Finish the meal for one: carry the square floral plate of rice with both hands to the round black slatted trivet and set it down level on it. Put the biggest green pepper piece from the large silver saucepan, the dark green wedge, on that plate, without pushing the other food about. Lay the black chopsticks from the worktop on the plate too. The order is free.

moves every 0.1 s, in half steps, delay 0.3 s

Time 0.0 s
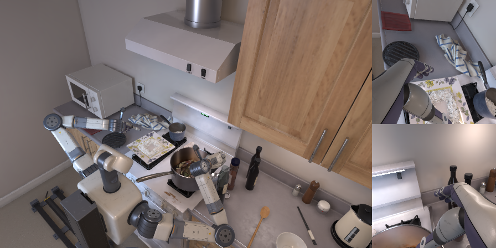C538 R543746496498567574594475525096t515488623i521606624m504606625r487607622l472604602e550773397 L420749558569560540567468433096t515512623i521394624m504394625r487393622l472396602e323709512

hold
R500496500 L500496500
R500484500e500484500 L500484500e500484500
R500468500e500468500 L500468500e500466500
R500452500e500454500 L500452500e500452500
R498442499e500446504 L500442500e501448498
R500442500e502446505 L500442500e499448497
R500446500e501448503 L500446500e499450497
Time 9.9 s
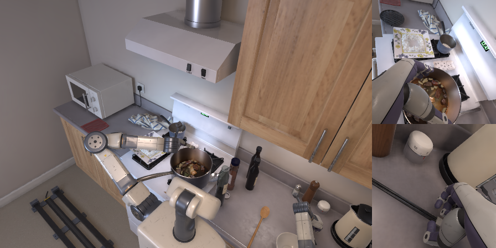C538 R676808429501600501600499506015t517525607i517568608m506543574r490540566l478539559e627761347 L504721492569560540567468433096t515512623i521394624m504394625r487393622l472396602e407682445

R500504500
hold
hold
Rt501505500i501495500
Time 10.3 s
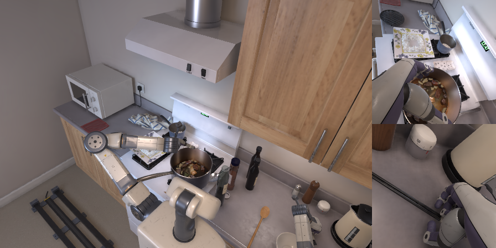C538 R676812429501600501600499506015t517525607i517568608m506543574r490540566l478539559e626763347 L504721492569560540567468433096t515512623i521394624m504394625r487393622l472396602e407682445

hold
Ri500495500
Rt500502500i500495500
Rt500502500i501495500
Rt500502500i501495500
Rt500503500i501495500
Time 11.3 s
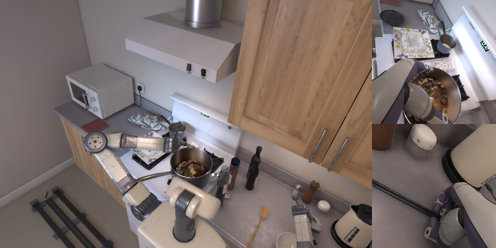C538 R676812429501600501600499506003t518532606i519558608m506543574r490540566l478539559e626763347 L504721492569560540567468433096t515512623i521394624m504394625r487393622l472396602e407682445

Ri501496498
R500498500t500504498i501495498m500500497r500500497l501501497
R500490500m500500497r500500497
R502480501m500500497r500500497l500500498
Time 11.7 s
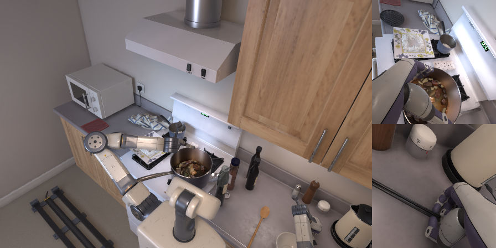C538 R676812429501600501600499506002t518533606i519557608m506543573r490540565l478539559e627763347 L504721492569560540567468433096t515512623i521394624m504394625r487393622l472396602e407682445

R502468501i501494497m500500497r500500497l500500498
R500454500e512478494
R498438499504500497500m500500497r500501497l500501498
R494422495506496492500
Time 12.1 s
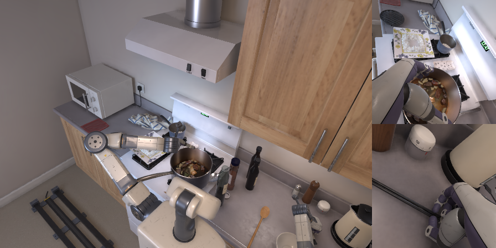C538 R676810429501600501600499506001t518534606i519557608m506544569r490540561l479540556e627762347 L504721492569560540567468433096t515512623i521394624m504394625r487393622l472396602e407682445

R484414488510492483500m500500497l500501498
R474406481514488476500m500501498r499501498l500501498
R463406471518486471500
R454408462518484471500e512478419
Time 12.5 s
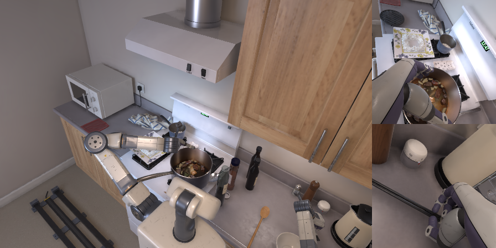C538 R676800429504600503600496506001t518534606i519557609m506544566r490541558l478541553e629758345 L504721492569560540567468433096t515512623i521394624m504394625r487393622l472396602e407682445

R441416452517486473500m500501499r500502499e509474411
R434422448517486475500
R428426446515488474500
R430432447514488476500
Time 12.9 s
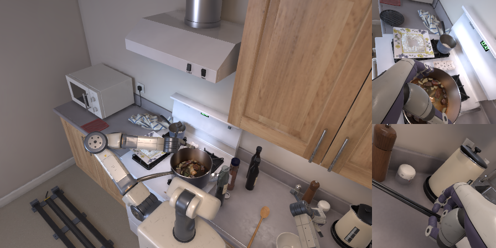C538 R670781424521597514596477514002t518534606i519557609m506544564r490542556l478542551e632755331 L504721492569560540567468433096t515512623i521394624m504394625r487393622l472396602e407682445

R436436449513488477500
R447450457510490483500
R464462469508494488500
R479478483505496494500
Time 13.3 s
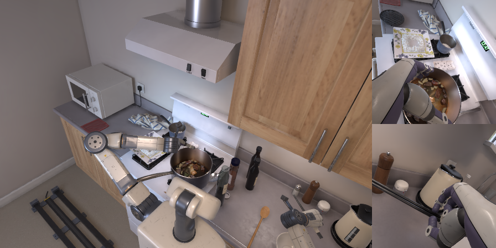C538 R658766415536590527589459518002t518534606i519557609m506545563r490543556l478542551e632750316 L504721492569560540567468433096t515512623i521394624m504394625r487393622l472396602e407682445

R492490494
hold
R500502500
hold
